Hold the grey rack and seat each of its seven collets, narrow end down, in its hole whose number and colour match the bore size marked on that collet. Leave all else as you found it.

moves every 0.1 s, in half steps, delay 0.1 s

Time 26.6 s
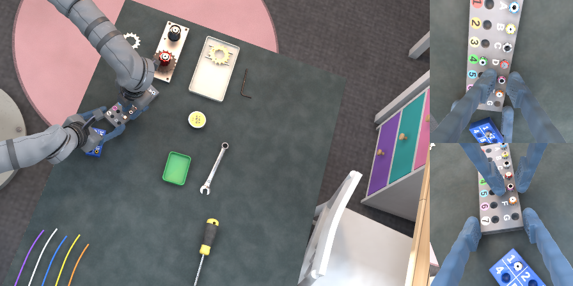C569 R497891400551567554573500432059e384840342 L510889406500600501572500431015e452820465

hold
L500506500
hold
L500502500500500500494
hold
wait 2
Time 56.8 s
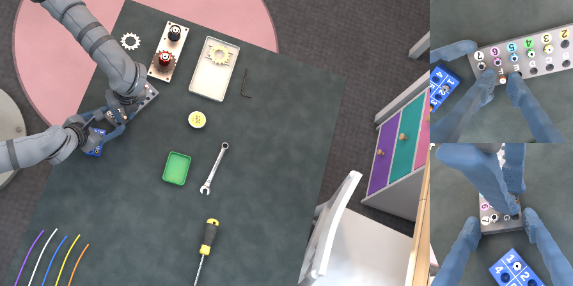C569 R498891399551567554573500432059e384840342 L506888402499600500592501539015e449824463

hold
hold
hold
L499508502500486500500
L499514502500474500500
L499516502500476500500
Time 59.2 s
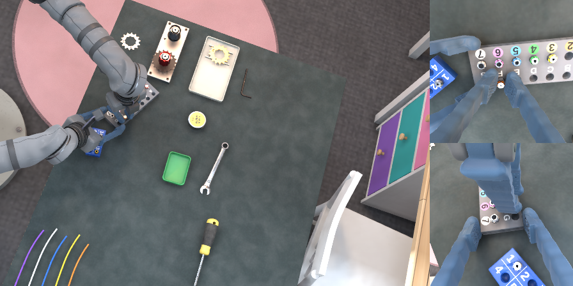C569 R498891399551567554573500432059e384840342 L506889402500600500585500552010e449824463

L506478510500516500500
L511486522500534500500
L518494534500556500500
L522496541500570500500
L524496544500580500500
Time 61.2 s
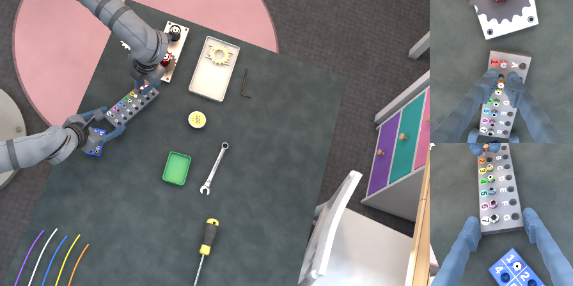C569 R498891399551567554573500432059e384840342 L518887424500600500573500432010e454822478

L500516500
L499516502
L499510502
L500508500500500500505
hold
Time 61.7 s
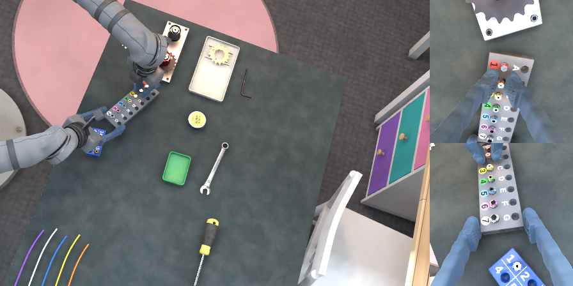C569 R498891399551567554573500432059e384840342 L517890424500600500573500432010e454823477

hold
hold
hold
hold
hold
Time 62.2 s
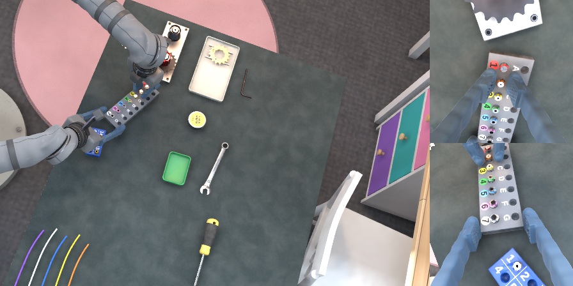C569 R498891399551567554573500432059e384840342 L518891423500600500573500432015e454823477

hold
L500490500
L499476502
L499458502
R502500501 L497442505500500500514
R514500498 L484424521
R530500495500502500500 L469412542500500500535e508498572
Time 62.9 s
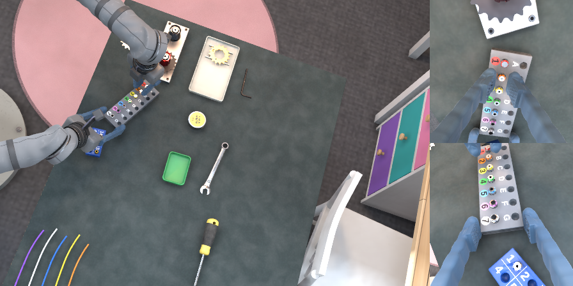C569 R498891399551567554573500432059e384840342 L517884424500600500573500432015e454822479

R549500487 L452412565
R562500476 L444420577502500501538
R563502456499496502500 L446436569
R556502436499490502500 L458454555
R531500419500488500500 L474474534
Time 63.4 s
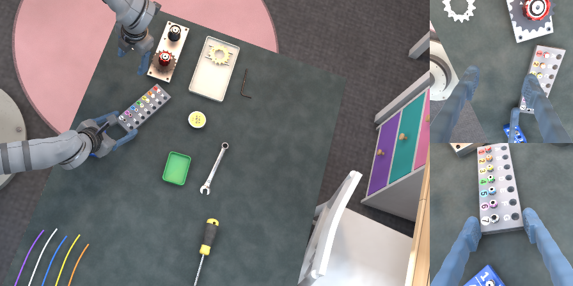C569 R508891396551567555573500432059e393835348 L508866436502600500573498432060e455822498

R507502409500486500500 L487490516500500504500
R487502403498488499500 L495498504
R477500402500488500500
R468500405499492502500
R465500407499494502500
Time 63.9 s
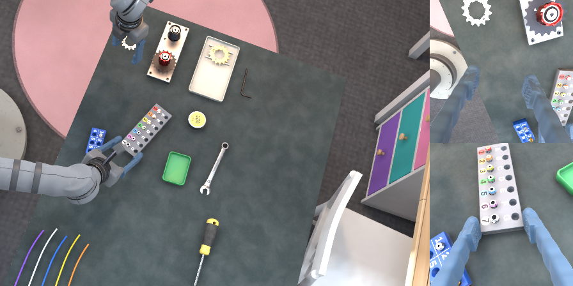C569 R509891376545566560580500440059e400826348 L505863441500600500573500432060e455820504

R465500416499496502500
R465500425500496500500
R471500440
R477500457500498500513
R486500475499498502500
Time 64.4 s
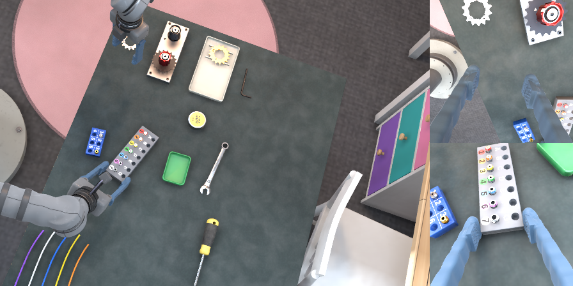C569 R502891358542567561582500443059e396825339 L505863441500600500573500432060e455820504

hold
hold
hold
hold
hold
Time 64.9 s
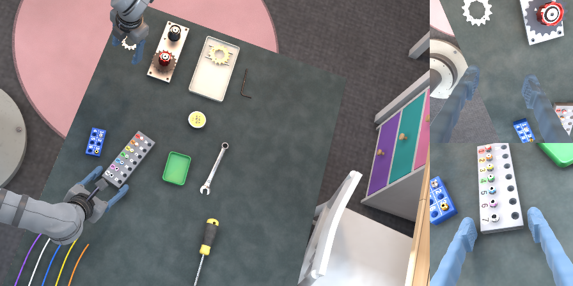C569 R500891355541567562583500444072e396825338 L505863441500600500573500432060e455820504

hold
R499488497
R496474495
R493456492
R488442494e465504455
R474428502
R459420515
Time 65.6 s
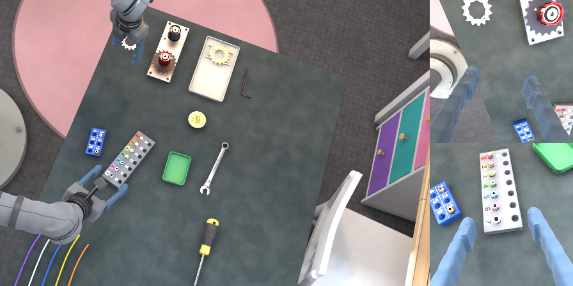C569 R499883354542567561583500444072e389826330 L505863441500600500573500432060e455820504

R447418529
R444420534
R450434531
R463450524
R479472514
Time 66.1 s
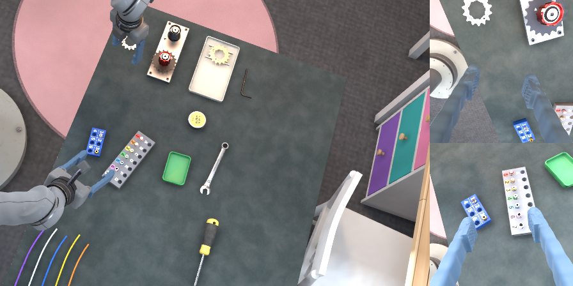C569 R488866360542568561582500443072e376828319 L505863441500600500573500432060e455820504

hold
hold
hold
hold
hold
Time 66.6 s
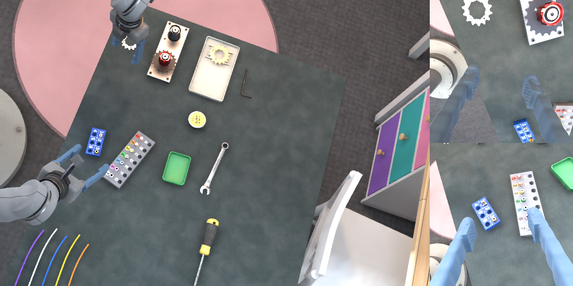C569 R486864361541567561583500444072e376827319 L505863441500600500573500432060e455820504

hold
hold
hold
hold
hold
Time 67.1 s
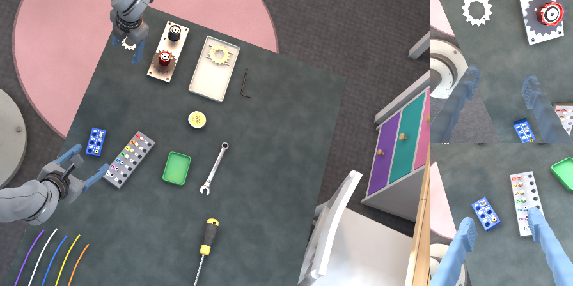C569 R486864361541567562583500444072e376827319 L505863441500600500573500432060e455820504

hold
hold
hold
hold
hold
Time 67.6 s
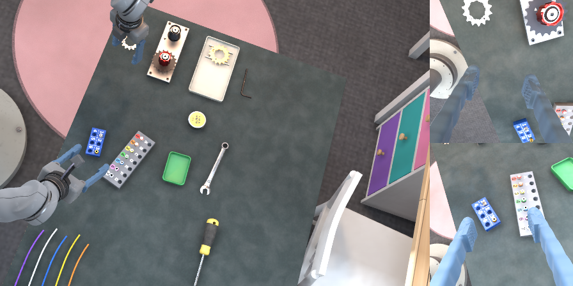C569 R486864361541567562583500444072e376827319 L505863441500600500573500432060e455820504

done
